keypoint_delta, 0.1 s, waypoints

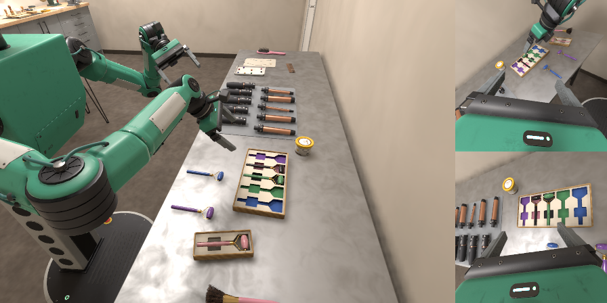R 2 441 646, 61 77 19, -3 27 -96, 110. L -164 327 855, 59 51 -63, -81 40 -43, 110. Camera 630, -2 63 78, 100 2 0

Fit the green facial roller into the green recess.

R523547520520510469500483464 L499500499501500500501500500
